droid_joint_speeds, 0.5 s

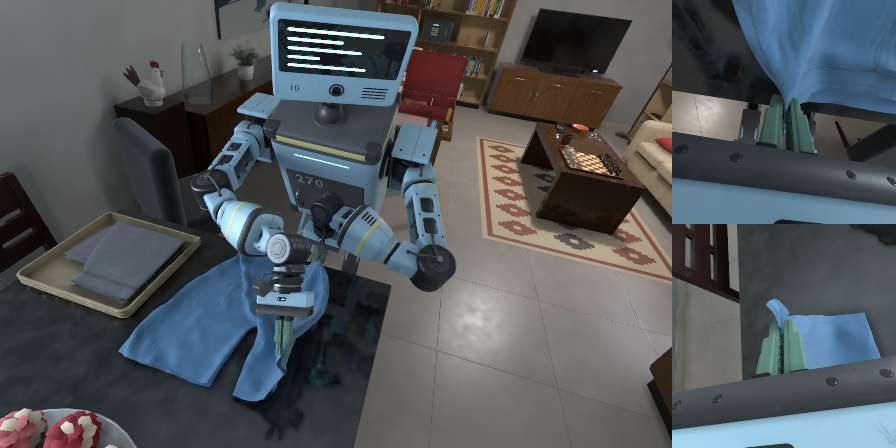R joints 107 -2 -82 68 -135 66 72, 659 117 960, 64 24 -73, 13 -97 -21, 3. L joints 92 27 -81 134 -102 99 106, 281 64 878, -11 -6 -99, 2 -100 6, 6. Torso joints 412. Base. Camera 1036 297 1610, -77 -20 -60, -32 94 10

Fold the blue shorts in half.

[0.09, 0.25, 0.08, 0.30, 0.05, 0.19, 0.05, 0.98, 0.06, -0.15, 0.13, -0.08, 0.11, -0.02, 0.05, 0.93, 0.000, 0.000, 0.000, 0.000]
